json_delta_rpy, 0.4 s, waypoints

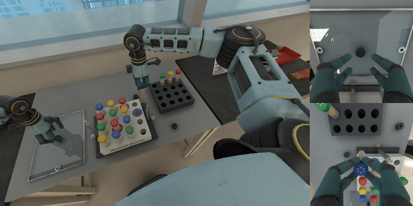R 518 -166 185, 1 -1 -100, -99 13 -1, 2, tips 19 -10 129, 19 9 130, -19 13 130, -19 -14 130. L 523 270 68, 0 0 -100, 99 -15 0, 43, tips 19 29 131, 19 -30 131, -19 -30 131, -19 30 131. Base. Camera 120 -33 609, 53 -27 -81, -45 -89 0

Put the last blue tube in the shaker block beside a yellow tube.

{"right": {"position": {"x": -50.4, "y": 62.3, "z": -0.1}, "rotation": {"roll": 0.3, "pitch": 0.5, "yaw": 0.0}, "grip": 0.00, "thumb": {"thumb_x": -0.5, "thumb_y": 8.0, "thumb_z": -3.4}, "index": {"index_x": 0.0, "index_y": -16.0, "index_z": -8.3}, "middle": {"middle_x": 0.0, "middle_y": -16.3, "middle_z": -7.6}, "ring": {"ring_x": 0.0, "ring_y": 17.9, "ring_z": -7.9}}, "left": {"position": {"x": 0.0, "y": 0.2, "z": -0.1}, "grip": 0.39, "thumb": {"thumb_x": 0.0, "thumb_y": 0.2, "thumb_z": 0.0}, "index": {"index_x": 0.0, "index_y": -0.3, "index_z": -0.1}, "middle": {"middle_x": 0.0, "middle_y": -0.3, "middle_z": -0.1}, "ring": {"ring_x": 0.0, "ring_y": -0.3, "ring_z": 0.3}}, "base": {"forward": 0.0, "left": -0.1, "turn_left": 0.0}}
